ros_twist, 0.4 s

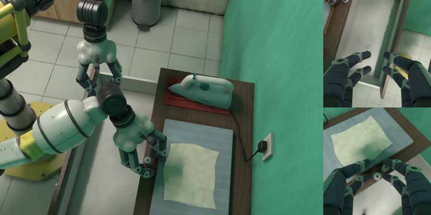R 876 201 235, 55 3 -83, 6 -100 0, 41, tips 29 -34 234, 29 34 235, -29 33 235, -29 -33 235. L 507 278 269, 27 -23 -94, -65 -76 0, 42, tips 29 34 235, 29 -33 235, -29 -34 235, -29 34 234. Camera 1112 -114 1463, -27 37 -89, 72 69 7

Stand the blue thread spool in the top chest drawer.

right_twist: {linear: {x: 0.002, y: 0.000, z: -0.003}, angular: {x: 0.00, y: 0.00, z: 0.00}}
right_gripper: {position: 0.039}
right_thumb: {thumb_x: 0.000, thumb_y: 0.007, thumb_z: 0.001}
right_index: {index_x: 0.000, index_y: -0.007, index_z: 0.000}
right_middle: {middle_x: 0.000, middle_y: -0.007, middle_z: 0.000}
right_ring: {ring_x: 0.000, ring_y: 0.008, ring_z: 0.000}
left_twist: {linear: {x: 0.000, y: 0.000, z: 0.000}, angular: {x: 0.00, y: 0.00, z: 0.00}}
left_gripper: {position: 0.042}
left_thumb: {thumb_x: 0.000, thumb_y: 0.000, thumb_z: 0.000}
left_index: {index_x: 0.000, index_y: 0.000, index_z: 0.000}
left_middle: {middle_x: 0.000, middle_y: 0.000, middle_z: 0.000}
left_ring: {ring_x: 0.000, ring_y: 0.000, ring_z: 0.000}
